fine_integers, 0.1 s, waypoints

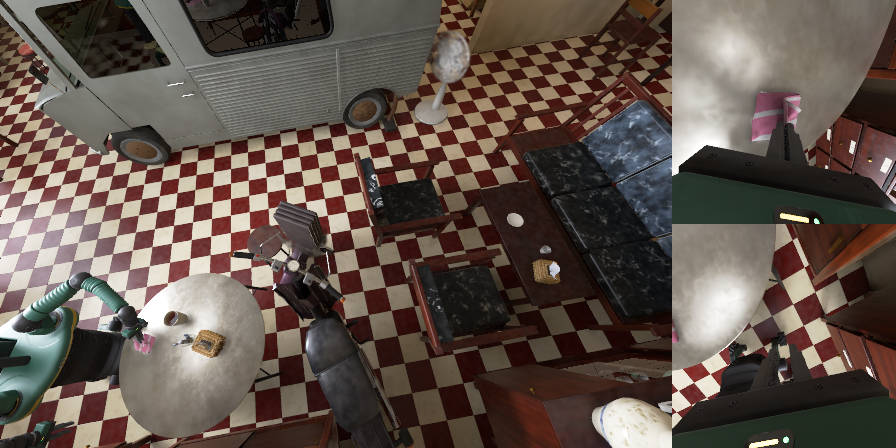R 404 -264 797, 0 0 -100, -1 -100 0, 20. L 504 135 657, -12 -58 -81, -17 -79 59, 3. Base. Camera 1788 309 2235, -9 39 -92, 99 8 -6
40382,-26371,79723,-31405,182,25,2031,50402,13472,65691,24963,-2588,-854,338,0,0,0

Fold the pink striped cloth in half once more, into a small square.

40314,-26428,79665,-31381,89,75,2031,50338,13411,65700,25015,-2583,-895,538,3,1,0
